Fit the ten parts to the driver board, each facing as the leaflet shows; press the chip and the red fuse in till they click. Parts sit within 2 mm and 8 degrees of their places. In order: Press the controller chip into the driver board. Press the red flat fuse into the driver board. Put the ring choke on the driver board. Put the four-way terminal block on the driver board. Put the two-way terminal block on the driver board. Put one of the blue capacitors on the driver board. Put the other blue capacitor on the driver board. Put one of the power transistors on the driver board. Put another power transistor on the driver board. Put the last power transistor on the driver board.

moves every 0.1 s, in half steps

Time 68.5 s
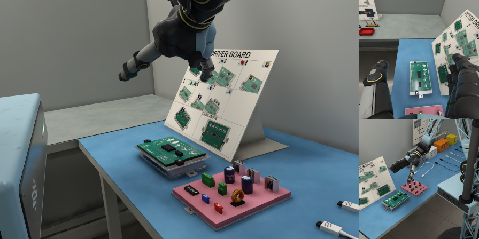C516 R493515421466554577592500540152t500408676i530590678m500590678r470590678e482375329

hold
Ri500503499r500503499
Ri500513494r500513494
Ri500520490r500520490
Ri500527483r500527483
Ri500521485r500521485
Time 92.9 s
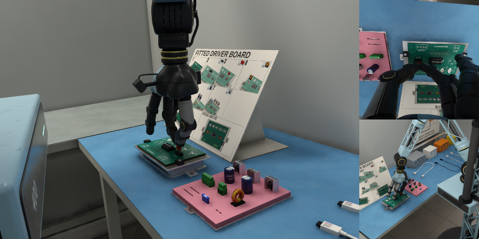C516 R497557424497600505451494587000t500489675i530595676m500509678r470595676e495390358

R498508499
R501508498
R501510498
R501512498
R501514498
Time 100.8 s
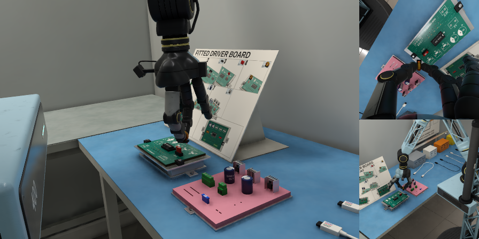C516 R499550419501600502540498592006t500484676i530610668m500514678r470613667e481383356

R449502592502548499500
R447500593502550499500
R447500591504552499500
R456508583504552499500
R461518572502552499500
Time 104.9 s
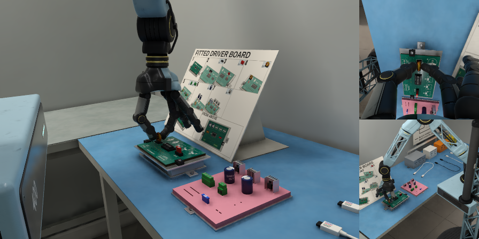C516 R483561449493600496587508549008t500483676i530610668m500515678r470613666e475399384

Rt500499500m500501500r500497502
Rt500498500m500502500r500499500
Rr500502499
R501498498i500504497r500508494
R501490498i500509494r500506496
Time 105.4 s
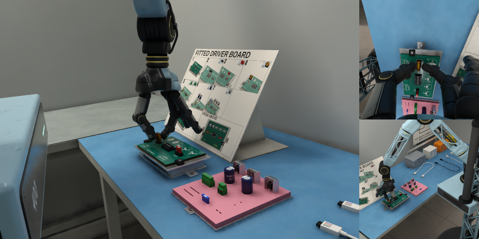C516 R483561449493600496587508549012t500481676i530612666m500516678r470610669e475399384

R500482500t500499500i500510493m500501500r500511492
R500476500t500497500i500508494m500503500r500508494
R501476496i500506495
R509484482r500505496
R518494466i500503498r500505495
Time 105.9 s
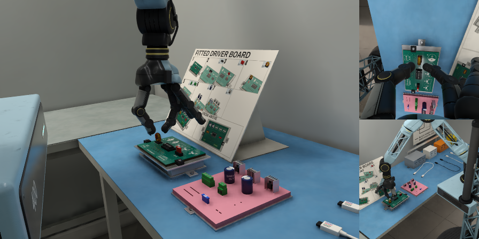C516 R484556447493600496587508549018t500478676i530623658m500519678r470619662e474395381

R532500438501500498500r500505495
R545500413503500497500r500505496
R556498391503500497500r500505496
R562498383503500497500
R564500379501500496500r500504497
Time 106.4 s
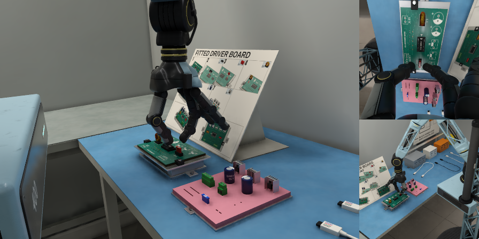C516 R497556422496600498587504549018t500478676i530625657m500519678r470623658e478388368

R563500381501500496500
R558502390501500496500
R552508405501500496500
R536516431
R522520458499500498500
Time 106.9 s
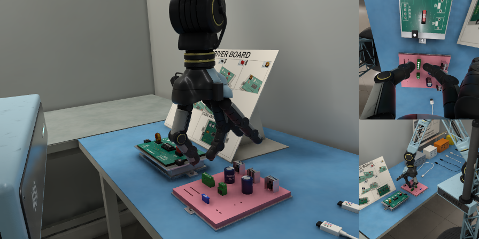C516 R510558398498600500587501549018t500478676i530624657m500519678r470624658e484384355

R510516480499500498500
R502510494
R501506498
hold
hold
